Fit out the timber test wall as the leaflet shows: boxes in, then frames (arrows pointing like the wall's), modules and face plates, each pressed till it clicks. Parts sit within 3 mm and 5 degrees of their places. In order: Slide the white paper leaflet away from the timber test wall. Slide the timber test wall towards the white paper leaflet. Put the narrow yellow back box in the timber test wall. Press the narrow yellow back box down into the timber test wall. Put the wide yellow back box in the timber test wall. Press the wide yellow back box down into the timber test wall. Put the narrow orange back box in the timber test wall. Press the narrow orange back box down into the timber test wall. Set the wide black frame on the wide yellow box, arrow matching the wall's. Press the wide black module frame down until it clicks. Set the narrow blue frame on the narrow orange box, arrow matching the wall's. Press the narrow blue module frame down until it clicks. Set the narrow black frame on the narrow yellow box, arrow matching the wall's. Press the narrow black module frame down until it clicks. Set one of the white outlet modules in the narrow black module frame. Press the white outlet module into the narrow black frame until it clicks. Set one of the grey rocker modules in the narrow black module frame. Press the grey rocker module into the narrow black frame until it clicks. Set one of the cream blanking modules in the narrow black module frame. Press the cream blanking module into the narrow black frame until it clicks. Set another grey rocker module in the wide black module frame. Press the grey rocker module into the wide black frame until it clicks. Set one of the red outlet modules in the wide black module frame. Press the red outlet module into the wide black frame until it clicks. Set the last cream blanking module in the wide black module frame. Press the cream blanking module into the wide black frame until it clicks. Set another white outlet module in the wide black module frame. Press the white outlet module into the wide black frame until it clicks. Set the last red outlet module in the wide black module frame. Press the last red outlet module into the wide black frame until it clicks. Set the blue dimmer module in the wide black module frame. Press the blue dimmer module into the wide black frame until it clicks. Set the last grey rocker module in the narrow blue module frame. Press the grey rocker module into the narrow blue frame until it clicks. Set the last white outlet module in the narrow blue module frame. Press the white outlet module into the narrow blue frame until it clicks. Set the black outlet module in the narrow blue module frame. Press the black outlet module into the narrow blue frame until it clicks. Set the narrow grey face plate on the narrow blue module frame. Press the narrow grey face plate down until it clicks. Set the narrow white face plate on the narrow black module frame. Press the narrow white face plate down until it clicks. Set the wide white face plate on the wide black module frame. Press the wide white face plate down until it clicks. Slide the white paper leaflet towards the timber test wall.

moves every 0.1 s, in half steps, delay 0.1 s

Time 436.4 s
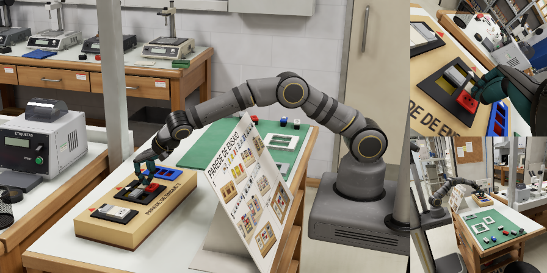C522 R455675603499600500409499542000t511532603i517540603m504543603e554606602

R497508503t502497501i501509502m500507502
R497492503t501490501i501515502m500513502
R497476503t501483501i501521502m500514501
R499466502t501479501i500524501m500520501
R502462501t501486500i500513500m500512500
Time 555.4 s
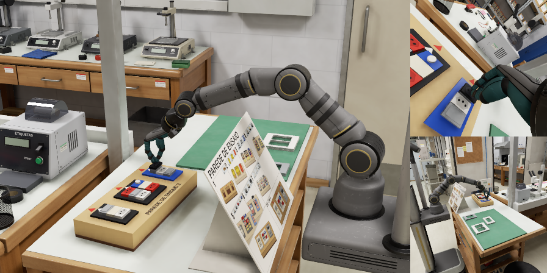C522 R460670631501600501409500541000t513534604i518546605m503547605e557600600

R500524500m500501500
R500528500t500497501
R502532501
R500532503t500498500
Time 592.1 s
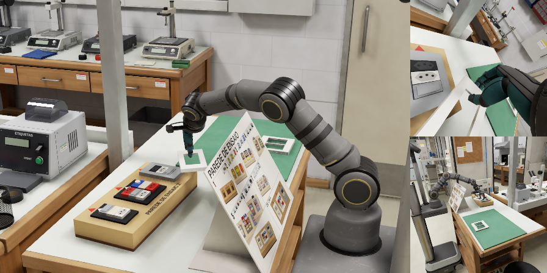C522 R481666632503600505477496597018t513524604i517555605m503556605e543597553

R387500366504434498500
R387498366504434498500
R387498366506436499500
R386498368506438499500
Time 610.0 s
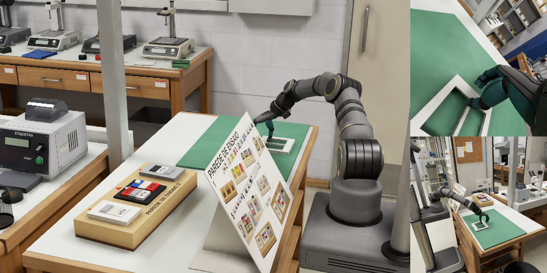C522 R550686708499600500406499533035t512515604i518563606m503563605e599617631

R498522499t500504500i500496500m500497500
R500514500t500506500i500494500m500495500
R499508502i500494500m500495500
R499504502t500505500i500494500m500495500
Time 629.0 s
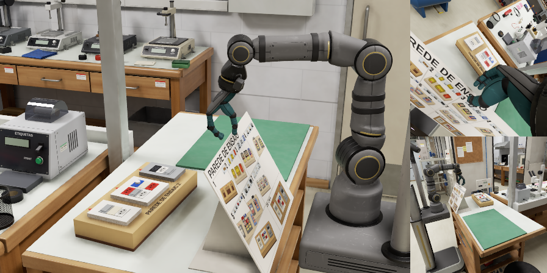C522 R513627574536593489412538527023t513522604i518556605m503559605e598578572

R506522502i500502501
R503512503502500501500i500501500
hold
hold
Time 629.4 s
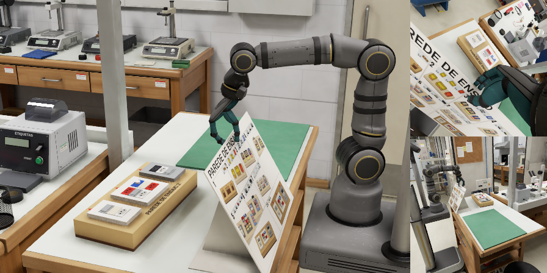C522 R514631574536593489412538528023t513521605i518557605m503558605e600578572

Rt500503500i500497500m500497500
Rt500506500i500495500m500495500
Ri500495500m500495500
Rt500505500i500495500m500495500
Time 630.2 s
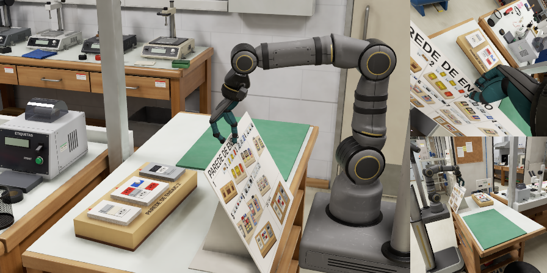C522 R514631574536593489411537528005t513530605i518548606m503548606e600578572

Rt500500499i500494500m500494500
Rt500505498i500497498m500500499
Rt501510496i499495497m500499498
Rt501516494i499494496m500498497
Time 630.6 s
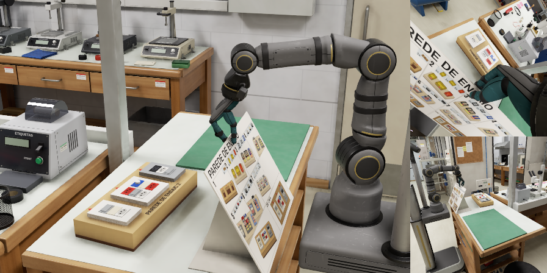C522 R514631574536593489411537528000t513531605i518544606m503544605e600578572

Rt501514495
Rt501512496i499492497m500496498
hold
R496498502
R495496503
R491494505
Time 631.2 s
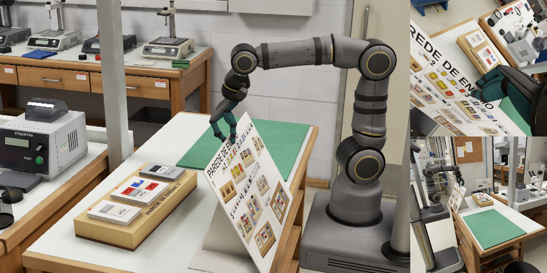C522 R514631574536593489411537528000t513534604i517545605m503545605e600578572

R485494506
R478496508
R471498510
R467500512
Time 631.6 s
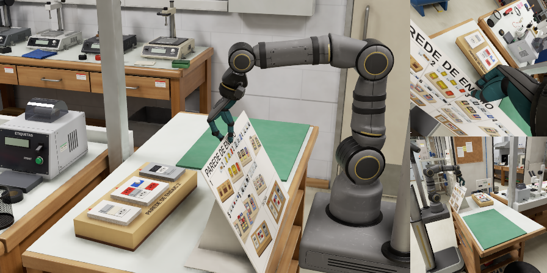C522 R512631575536593489411537528000t513534604i517545605m503545605e598578572

R463498514
R461498512
R460498514
R459498513
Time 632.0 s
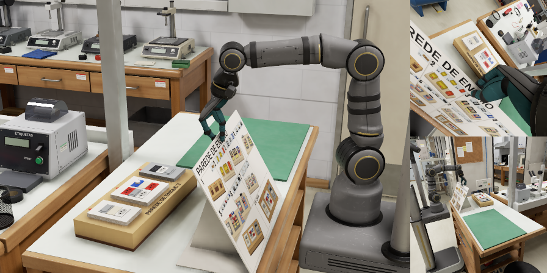C522 R506630577536593489411537528000t513534604i517545605m503545605e590578572

R460498514
R460498514
R463498514
R467498512
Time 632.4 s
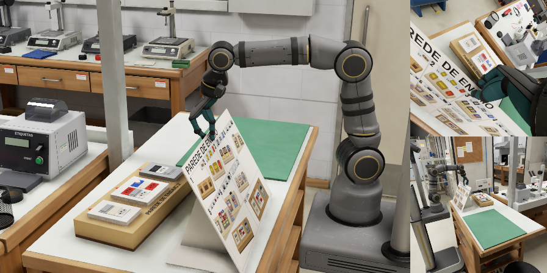C522 R500630578536593489411538528000t513534604i517545605m503545605e585579572

R471498510
R478500508
R482502506
R489504504
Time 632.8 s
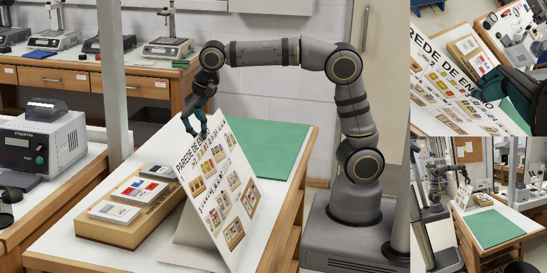C522 R495630580536593490411537528000t513534604i517545605m503545605e580580572

hold
R497500503
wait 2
Rt500505498i500495498m501498499
Rt499500500i500499500m500499500
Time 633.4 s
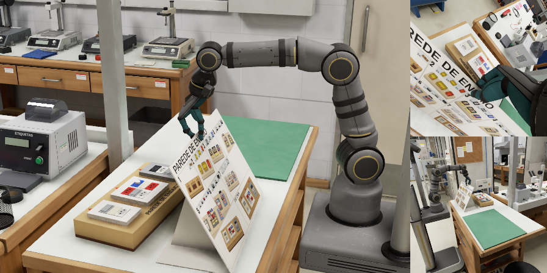C522 R494631580536593489411537528000t512533604i517545605m503546605e579580572

Rt500499500i500501500m500501500
Rt500499500i500502500m499502500
R500498503t500498500i500502500m500503500
R500496503t500497500i500503500m500503500
R497490503t500492500i500509500m500508500
R495484503t500487500i500513500m500512500
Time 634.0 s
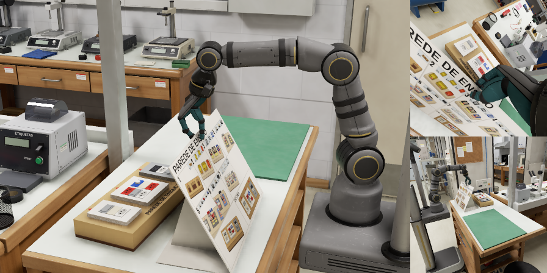C522 R494631581536593489411537528006t512530604i517549606m503549605e579580572

R488470505
R484458507t500499500i501500500m501500500
R482446506499500502500t501498500i501501500m501502500
R488442505501500506500t501493500i500507500m500507500
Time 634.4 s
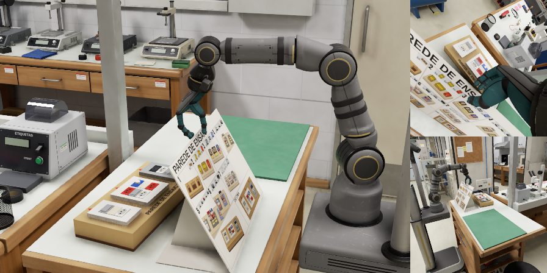C522 R492626581536593489411537528024t512521604i518558606m503558605e576581572

R506446499504502514500t500486500i500514500m500514500
R526452493507502523500t500484500i500516500m500515500
R544456487510502532500
R555458483509502536500
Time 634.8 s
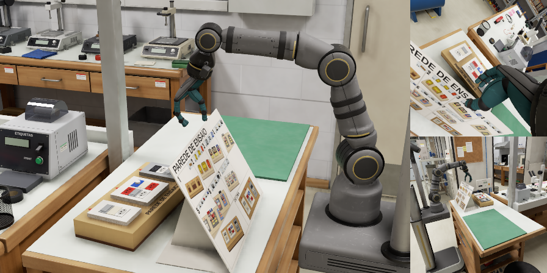C522 R493618581528596491409529529053t513507605i518573606m503572605e583579572

R556460482511502537500
R552462483511504534500
R543468486510502529500
R533474491508502522500
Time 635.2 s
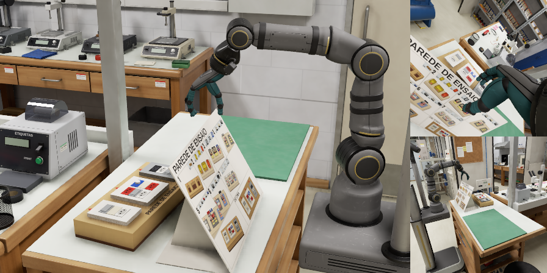C522 R501611578508600497406508532059t513503604i518576606m503575605e601578572

R519484495504500514500
hold
hold
hold
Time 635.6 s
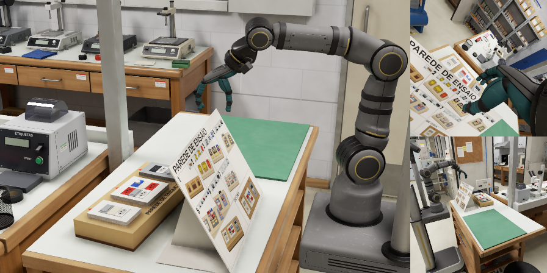C522 R504609577500600500405500532060t513503604i518576606m503575605e606578572

hold
hold
hold
hold
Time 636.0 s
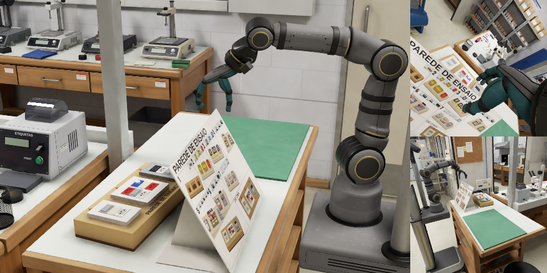C522 R504609577500600500405500532060t513503604i518576606m503575605e606578572

hold
hold
hold
hold
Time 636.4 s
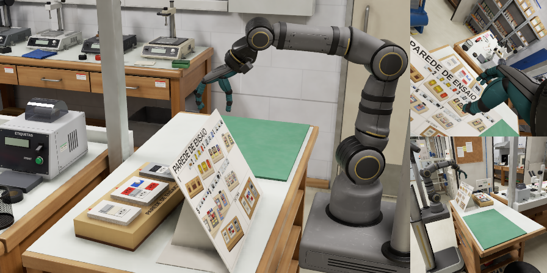C522 R504609577500600500405500532060t513503604i518576606m503575605e606578572

done
